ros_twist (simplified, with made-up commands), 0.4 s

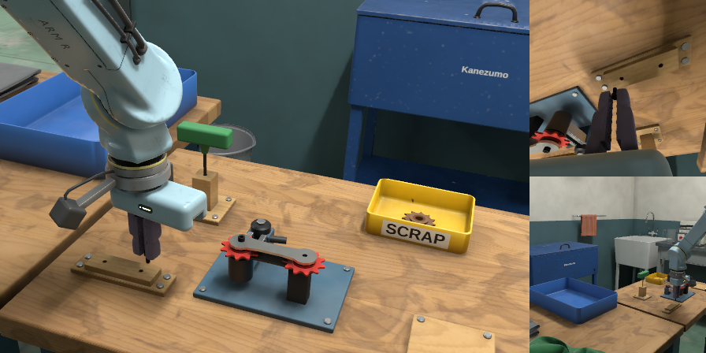R 492 -128 855, 0 0 -100, 16 99 0, 6. Camera -14 -439 1272, 83 27 -48, 33 -94 4

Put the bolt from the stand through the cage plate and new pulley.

twist: {linear: {x: 0.020, y: -0.151, z: 0.091}, angular: {x: 0.01, y: 0.01, z: 1.56}}
gripper: {position: 0.000}
